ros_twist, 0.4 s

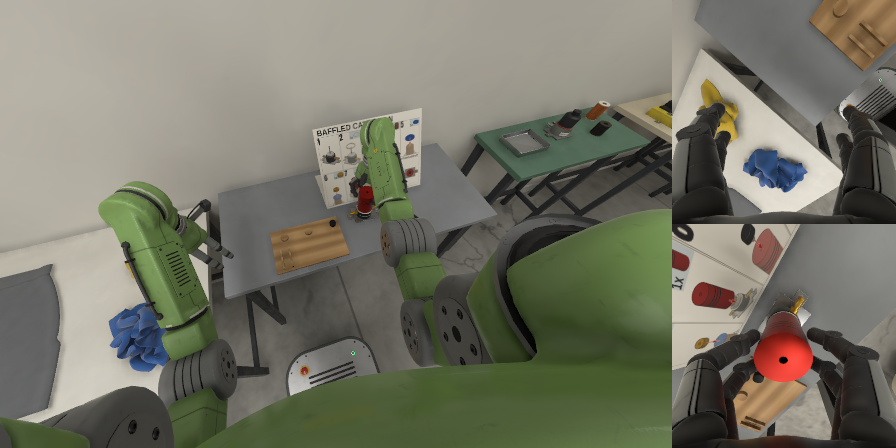R 571 -286 113, -1 0 -100, -81 -59 0, 52, tips 18 -34 147, 18 34 147, -18 34 147, -18 -34 146. L 483 235 196, 26 3 -97, -76 -61 -22, 126, tips 18 74 147, 18 -74 147, -18 -74 147, -18 74 147. Base. Head -17 57. Camera 100 -21 755, 51 -16 -84, -30 -95 0

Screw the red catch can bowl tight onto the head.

right_twist: {linear: {x: -0.001, y: 0.001, z: 0.001}, angular: {x: 0.00, y: 0.00, z: 0.81}}
right_gripper: {position: 0.032}
right_thumb: {thumb_x: 0.000, thumb_y: 0.006, thumb_z: -0.001}
right_index: {index_x: 0.000, index_y: -0.008, index_z: -0.002}
right_middle: {middle_x: 0.000, middle_y: -0.017, middle_z: -0.001}
right_ring: {ring_x: 0.000, ring_y: 0.016, ring_z: -0.001}
left_twist: {linear: {x: 0.000, y: 0.000, z: 0.000}, angular: {x: 0.00, y: 0.00, z: 0.00}}
left_gripper: {position: 0.126}
left_thumb: {thumb_x: 0.000, thumb_y: 0.000, thumb_z: 0.000}
left_index: {index_x: 0.000, index_y: 0.000, index_z: 0.000}
left_middle: {middle_x: 0.000, middle_y: 0.000, middle_z: 0.000}
left_ring: {ring_x: 0.000, ring_y: 0.000, ring_z: 0.000}
cmd_vel: {linear: {x: 0.000, y: 0.000}, angular: {z: 0.000}}
head: {pan: 0.00, tilt: 0.00}
